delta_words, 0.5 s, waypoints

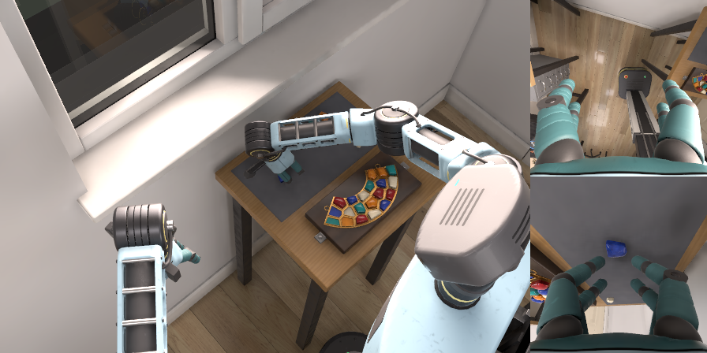R 82 1327 777, 34 91 22, -55 0 83, 34, tips 18 -25 131, 19 25 131, -19 25 131, -19 -25 131. L -158 977 341, 0 100 0, 58 0 81, 112, tips 19 66 131, 19 -66 131, -19 -66 131, -19 66 131. Base. Camera 1366, 2 87 49, 100 -2 0

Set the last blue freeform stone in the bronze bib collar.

R down 17 tipaway 0 close 6t500504499i500495499m500496499r500504499 B500500500
